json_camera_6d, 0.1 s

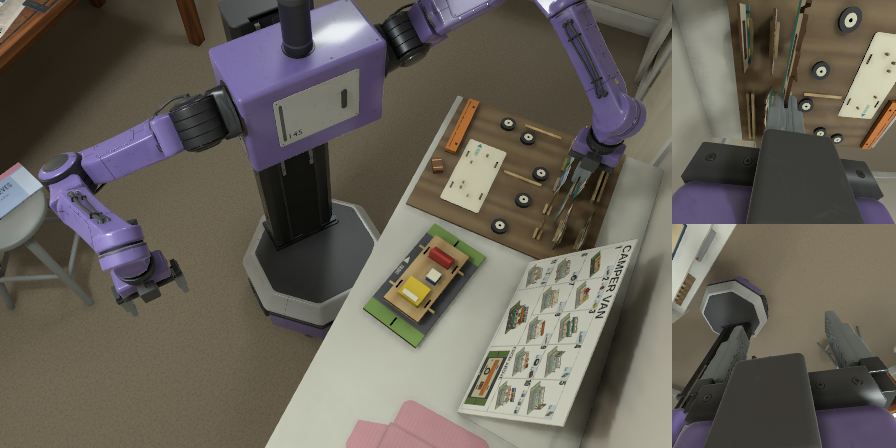R -350 142 1157, 3 49 87, -88 42 -21, 94. L 547 -108 1319, 0 49 87, -85 -46 26, 3. Base. Camera 1298, -3 -49 -87
{"right": {"position": [-0.350, 0.142, 1.157], "rotation": [0.465, 0.764, -0.447, -0.885, 0.416, -0.209], "gripper": 0.094}, "left": {"position": [0.547, -0.108, 1.319], "rotation": [-0.527, 0.743, -0.413, -0.850, -0.459, 0.259], "gripper": 0.003}, "base": [0.000, 0.000, 0.000]}

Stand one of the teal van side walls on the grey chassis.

{"right": {"position": [-0.349, 0.142, 1.157], "rotation": [0.465, 0.764, -0.447, -0.885, 0.417, -0.208], "gripper": 0.094}, "left": {"position": [0.483, -0.069, 1.302], "rotation": [-0.549, 0.729, -0.410, -0.835, -0.463, 0.297], "gripper": 0.000}, "base": [0.000, 0.000, 0.000]}
